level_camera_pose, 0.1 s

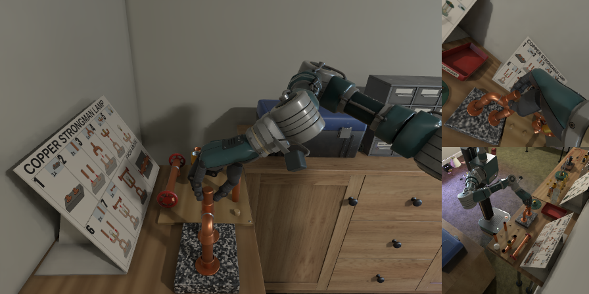R -15 326 420, -25 97 7, -97 -25 -4, 15, tips 14 30 124, 20 61 126, 4 59 126, -10 40 66, -22 39 60. Base. Camera 1327, 1 46 89, 100 -3 0
R496582355475597507403475496015t500500500i500500500m500500500r500500500l500500500 B500500500

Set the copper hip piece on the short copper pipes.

R497585355475597507403475496000t502513496i499488496m500499499
